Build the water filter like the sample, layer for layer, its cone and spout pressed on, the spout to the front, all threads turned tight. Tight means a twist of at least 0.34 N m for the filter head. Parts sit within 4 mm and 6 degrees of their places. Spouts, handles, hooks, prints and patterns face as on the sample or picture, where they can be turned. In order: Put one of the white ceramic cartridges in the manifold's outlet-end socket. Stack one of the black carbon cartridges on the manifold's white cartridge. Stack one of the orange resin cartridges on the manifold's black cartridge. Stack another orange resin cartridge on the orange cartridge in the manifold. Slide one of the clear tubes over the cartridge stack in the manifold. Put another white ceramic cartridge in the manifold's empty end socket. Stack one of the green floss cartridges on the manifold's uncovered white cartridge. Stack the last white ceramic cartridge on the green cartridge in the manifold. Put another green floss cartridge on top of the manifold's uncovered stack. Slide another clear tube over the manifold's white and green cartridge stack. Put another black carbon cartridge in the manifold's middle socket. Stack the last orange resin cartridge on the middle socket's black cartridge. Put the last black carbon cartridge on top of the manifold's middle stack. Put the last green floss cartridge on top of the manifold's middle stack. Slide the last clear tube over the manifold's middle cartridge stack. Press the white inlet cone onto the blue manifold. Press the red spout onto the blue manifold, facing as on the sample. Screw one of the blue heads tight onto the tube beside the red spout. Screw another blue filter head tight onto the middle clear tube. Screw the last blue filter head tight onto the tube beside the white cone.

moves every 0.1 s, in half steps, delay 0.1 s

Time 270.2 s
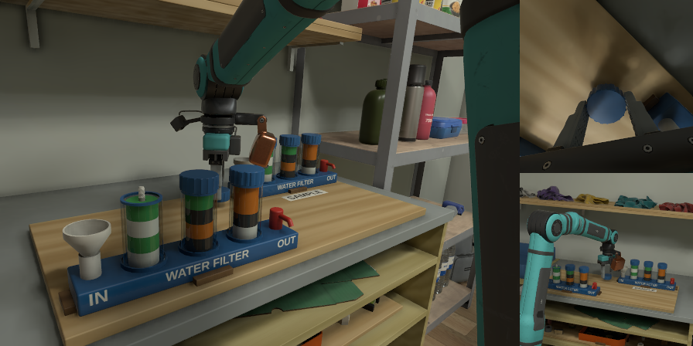C515 R481560416501600500497500600049

R478422387500456500500
R476424379500452500500
R476426378500450500500
R475428377500450500500
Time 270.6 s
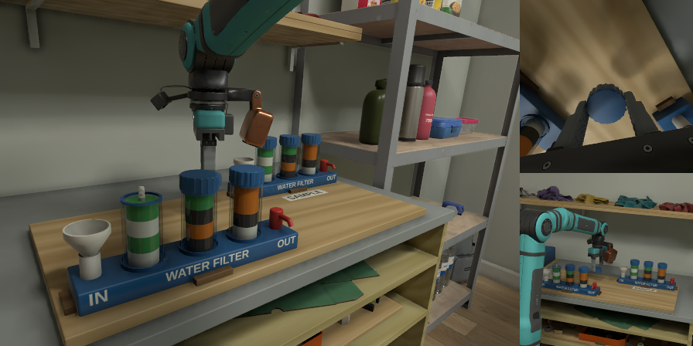C515 R477547397501600501471500596049

R477428378498450501500
R476428379497452501500
R475428378497452501500
R475432379500452500500
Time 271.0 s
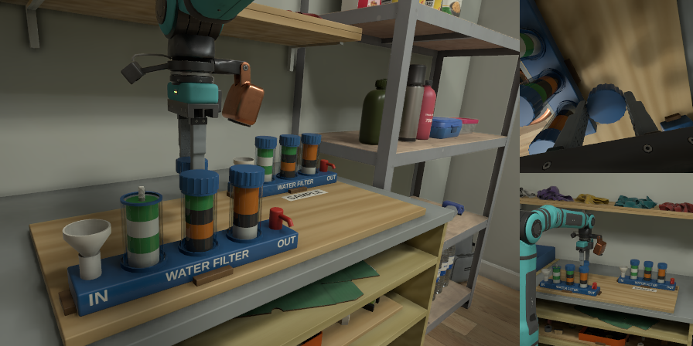C515 R473536378500600500446500584049

R476436378500450500500
R478446377500450500500
R477458379499450502500
R478472384499454501500
